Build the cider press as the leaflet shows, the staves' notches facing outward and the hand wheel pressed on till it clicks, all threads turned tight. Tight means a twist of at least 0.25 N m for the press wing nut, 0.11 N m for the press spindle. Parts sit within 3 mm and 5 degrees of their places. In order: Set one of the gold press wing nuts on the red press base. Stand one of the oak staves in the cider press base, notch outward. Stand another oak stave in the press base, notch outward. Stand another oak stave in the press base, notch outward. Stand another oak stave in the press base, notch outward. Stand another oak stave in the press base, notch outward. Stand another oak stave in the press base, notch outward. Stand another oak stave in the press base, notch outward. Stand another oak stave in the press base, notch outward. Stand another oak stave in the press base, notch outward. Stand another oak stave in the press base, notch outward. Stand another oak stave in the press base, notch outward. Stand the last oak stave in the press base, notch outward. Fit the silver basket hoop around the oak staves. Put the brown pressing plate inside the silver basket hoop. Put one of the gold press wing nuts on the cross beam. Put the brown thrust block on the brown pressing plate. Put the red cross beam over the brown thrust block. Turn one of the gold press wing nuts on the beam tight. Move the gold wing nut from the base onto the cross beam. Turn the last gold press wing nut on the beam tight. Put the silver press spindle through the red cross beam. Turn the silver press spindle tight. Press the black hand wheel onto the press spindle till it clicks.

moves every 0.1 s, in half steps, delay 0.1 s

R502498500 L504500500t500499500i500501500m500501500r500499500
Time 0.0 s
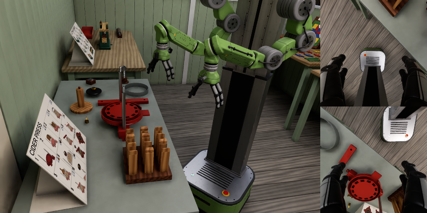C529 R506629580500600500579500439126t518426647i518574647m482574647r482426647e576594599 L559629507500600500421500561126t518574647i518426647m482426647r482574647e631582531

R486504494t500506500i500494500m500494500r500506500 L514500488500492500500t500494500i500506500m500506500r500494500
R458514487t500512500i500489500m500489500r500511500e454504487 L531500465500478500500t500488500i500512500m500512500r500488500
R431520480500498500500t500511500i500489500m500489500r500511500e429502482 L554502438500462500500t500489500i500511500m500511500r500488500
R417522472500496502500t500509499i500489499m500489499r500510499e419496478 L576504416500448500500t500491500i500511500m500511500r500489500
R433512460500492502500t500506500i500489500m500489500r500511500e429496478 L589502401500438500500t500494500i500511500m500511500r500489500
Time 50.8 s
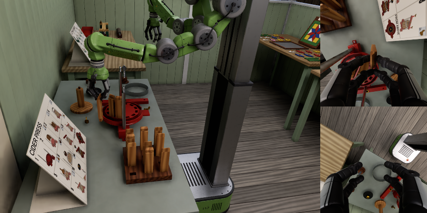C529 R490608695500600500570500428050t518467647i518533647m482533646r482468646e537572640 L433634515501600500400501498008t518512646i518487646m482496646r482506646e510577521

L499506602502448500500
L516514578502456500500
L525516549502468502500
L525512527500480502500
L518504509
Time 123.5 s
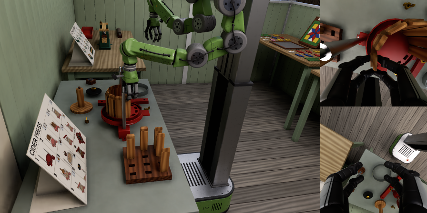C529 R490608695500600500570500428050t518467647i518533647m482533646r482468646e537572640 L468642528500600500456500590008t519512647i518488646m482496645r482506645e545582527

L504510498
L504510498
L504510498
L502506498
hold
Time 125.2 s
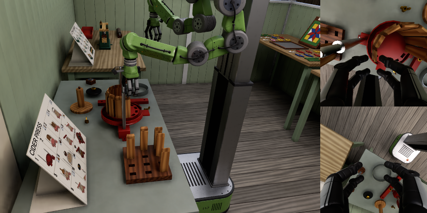C529 R490608695500600500570500428050t518467647i518533647m482533646r482468646e537572640 L468634528499600500456500590023t519519647i518480646m482484646r482517646e546580527

L544492449500508498500i500501500
L551510412500514498500m500499500
L548520382500520500500
L538526365500522500500
L526528359500520500500
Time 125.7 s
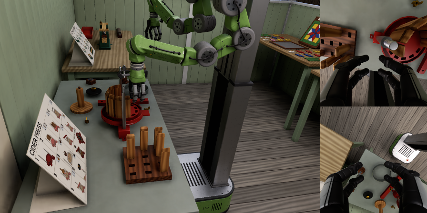C529 R490608695500600500570500428050t518467647i518533647m482533646r482468646e537572640 L479635508500600500466499594022t519519647i518481647m482481647r482518647e554579523

L514528358498516498500
L508530358498514500500
L502528366498512500500
L502528378498508500500
L501528412
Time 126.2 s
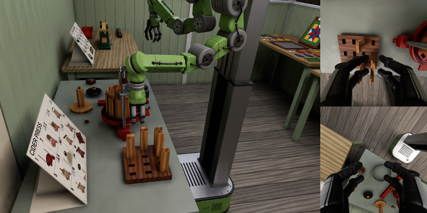C529 R490608695500600500570500428050t518467647i518533647m482533646r482468646e537572640 L481642473501600501478499598022t519519647i518481647m482481647r482518647e549579513

L500532444
L499542474498502502500
L502552492
L502552502
L500542500
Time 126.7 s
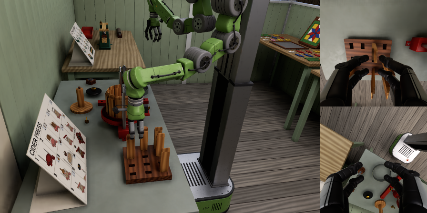C529 R490608695500600500570500428050t518467647i518533647m482533646r482468646e537572640 L481653463501600501480499598022t519519647i518481647m482481647r482518647e544581507

L500526500
hold
hold
hold
hold
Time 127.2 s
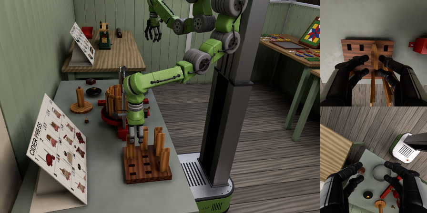C529 R490608695500600500570500428050t518467647i518533647m482533646r482468646e537572640 L481658463500600500480500598022t519519647i518481647m482481647r482518647e544583507

Lt500494500i500505500m500505500r500495500
hold
Lt500494500i500505500m500505500r500495500
Lt500494500i500505500m500505500r500495500
Lt500499500i500501500m500505500r500495500
Lm500505500r500495500
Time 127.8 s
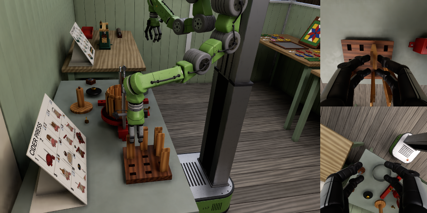C529 R490608695500600500570500428050t518467647i518533647m482533646r482468646e537572640 L481658463500600500480500598011t519513647i518485647m482487647r482513647e544583507

Lm500506500r500494500
Lm500506500r500494500
Lt500495498i500506498m500504498r500496498
Lt500489495i500515494m500512493r500488493
Lt500483492i500523489m500520488r500480488
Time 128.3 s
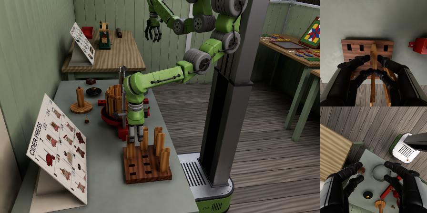C529 R490608695500600500570500428050t518467647i518533647m482533646r482468646e537572640 L481658463500600500480500598012t519513647i518485647m482493647r482507647e544583507

Lt500482491i500525487m500522487r500478487
L502486500t500483492
L502462500
L502448504500498500500
L500448508
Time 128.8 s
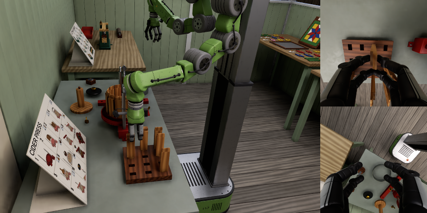C529 R490608695500600500570500428050t518467647i518533647m482533646r482468646e537572640 L481655463500600500480500598008t519511646i518487646m482495645r482505645e544582507

L497456532500490500500
L494464566500480500500
L499470602500470500500
L508470624500464498500
L516470636500458498500
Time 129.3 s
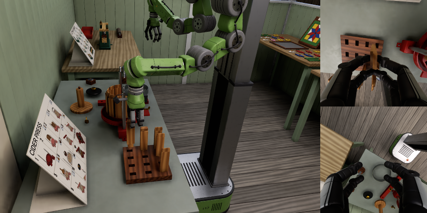C529 R490608695500600500570500428050t518467647i518533647m482533646r482468646e537572640 L480644475499600500467500594008t519511646i518487646m482495645r482505645e548581513

L520470637502456500500
L518472638502456500500
L512476638502456500500
L502482634502456500500
L492490626502460500500
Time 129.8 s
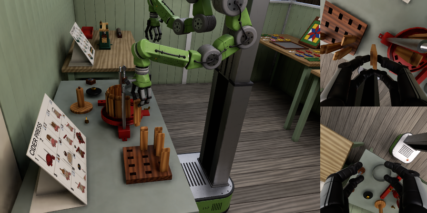C529 R490608695500600500570500428050t518467647i518533647m482533646r482468646e537572640 L484637510499600498435501576008t519511646i518487646m482495645r482505645e559583524

L479498609504466500500
L471508587504474500500
L470514559502484500500
L475514537502492500500
L485508518
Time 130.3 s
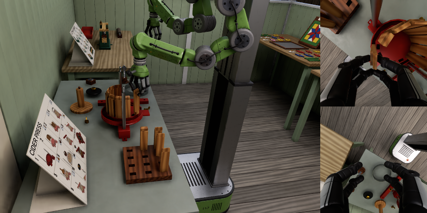C529 R490608695500600500570500428050t518467647i518533647m482533646r482468646e537572640 L478637535500600499417501556008t519511646i518487646m482495645r482505645e554585528

hold
hold
L502498498
hold
hold
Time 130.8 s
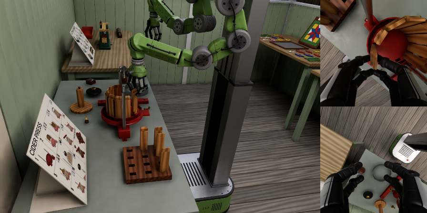C529 R490608695500600500570500428050t518467647i518533647m482533646r482468646e537572640 L476638538500600500416500555008t519511646i518487646m482495645r482505645e552585529

hold
hold
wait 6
L502500496
L498500496
L496500494
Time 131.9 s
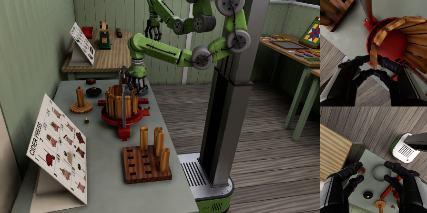C529 R490608695500600500570500428050t518467647i518533647m482533646r482468646e537572640 L476638538500600500416500555008t519511646i518487646m482495645r482505645e552585529

L494500494
L498502496
L500504498
L502506498
L502508498
